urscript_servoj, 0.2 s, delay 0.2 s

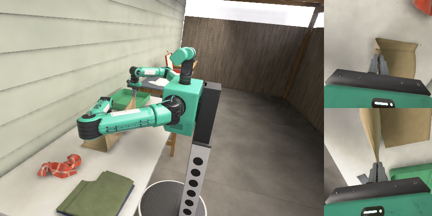R joints 92 57 -83 119 -85 97 -28, 495 -256 275, 0 -1 -100, 100 2 0, 2. L joints 87 45 -95 117 85 -84 -18, 500 174 159, -1 0 -100, 100 0 -1, 5. Torso joints 667. Base. Camera -94 1145 845, 21 -89 -40, -96 -27 10
servoj([1.6082, 0.9871, -1.4497, 2.0831, -1.4853, 1.6971, -0.4842]) # right
rq_move(250) # right
servoj([1.5108, 0.7876, -1.6586, 2.0405, 1.4786, -1.4714, -0.3134]) # left
rq_move(244) # left
set_torso([0.667])
set_base([0.000, 0.000, 0.0000])

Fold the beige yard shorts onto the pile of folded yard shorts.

servoj([1.5981, 0.9746, -1.4544, 2.0556, -1.4997, 1.6907, -0.5007]) # right
rq_move(253) # right
servoj([1.5077, 0.7833, -1.6590, 2.0252, 1.4748, -1.4689, -0.3242]) # left
rq_move(250) # left
